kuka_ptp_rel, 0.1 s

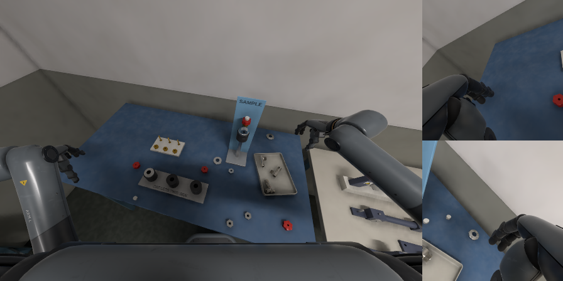R joints -13 68 4 125 49 -62 32, 499 -395 225, 1 0 -100, 100 -1 1, 69, tips 17 4 124, 27 89 125, 6 90 125, -13 40 66. L joints -12 17 33 133 22 -92 7, 376 502 224, 0 0 -100, -90 -43 0, 96, tips 17 13 122, 29 -106 123, 6 -107 125, -18 -107 121. Torso joints 799. Base. Head 0 52. Camera 125 1 697, 62 0 -79, 0 -100 0

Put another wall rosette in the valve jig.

R: PTP_REL {A1 -0.30, A2 -0.02, A3 0.26, A4 0.09, A5 0.06, A6 0.05, A7 -0.11}
SET_base({forward 0.0, left 0.0, turn_left 1.52})
